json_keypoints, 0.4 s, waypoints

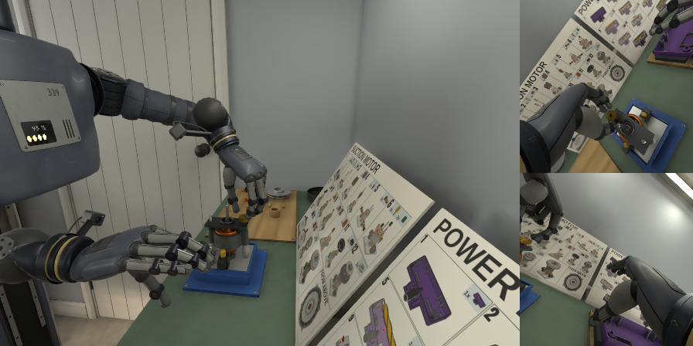R 413 -124 126, 76 11 -64, 65 -3 76, 96, tips 15 -12 123, 21 106 124, 4 106 125, -13 107 122, -28 104 102. L 462 78 144, -1 1 -100, -87 49 1, 25, tips 15 -27 124, 24 -67 125, 6 -67 125, -10 -40 63, -22 -40 57. Base. Camera 561 -421 372, -12 95 -28, 99 12 -1
{"right": {"points": [322.4, -136.9, 203.0, 375.8, -122.0, 81.9, 451.0, -125.6, 170.1], "thumb": [15.0, -12.1, 123.1], "index": [21.1, 105.7, 124.2], "middle": [4.0, 106.4, 125.3], "ring": [-12.5, 106.7, 121.6], "little": [-28.2, 104.4, 102.2]}, "left": {"points": [462.6, 77.0, 264.4, 441.9, 89.3, 144.7, 481.3, 66.8, 144.1], "thumb": [15.0, -26.7, 124.3], "index": [23.7, -67.3, 125.2], "middle": [6.4, -67.1, 124.8], "ring": [-10.1, -40.1, 63.3], "little": [-22.1, -40.1, 57.4]}, "base": [0.0, 0.0, 0.000]}

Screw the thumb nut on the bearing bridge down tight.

{"right": {"points": [322.6, -137.5, 203.0, 376.0, -122.5, 81.8, 451.2, -126.1, 170.1], "thumb": [14.9, -12.0, 123.1], "index": [21.1, 105.6, 124.3], "middle": [3.9, 106.3, 125.3], "ring": [-12.6, 106.7, 121.6], "little": [-28.2, 104.3, 102.2]}, "left": {"points": [462.3, 76.3, 265.3, 440.8, 83.7, 145.3, 484.4, 71.0, 145.3], "thumb": [15.1, -26.5, 124.3], "middle": [6.6, -66.9, 124.8], "ring": [-10.1, -40.1, 65.3], "little": [-21.0, -39.8, 58.9]}}
